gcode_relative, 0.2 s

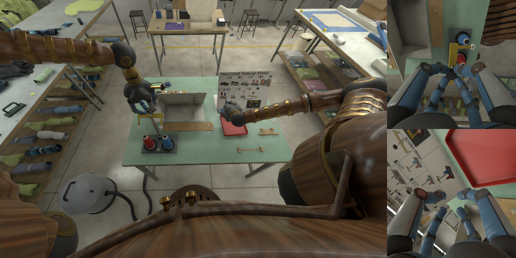R 659 -379 139, 76 -19 -62, 8 98 -20, 45, tips 0 -32 179, 32 0 179, 0 32 179, -32 0 179. L 586 134 332, 0 1 -100, -80 -61 0, 22, tips 0 21 178, 21 0 177, 0 -21 178, -21 1 178. Base. Head -11 58. Camera 104 -15 861, 51 -10 -85, -20 -98 0

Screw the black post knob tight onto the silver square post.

T1 G91 G1 X0.0 Y0.0 Z0.0 A0.0 B0.0 C0.0 S44.5
T2 G91 G1 X0.3 Y0.3 Z-5.1 A-0.3 B0.3 C19.4 S7.8
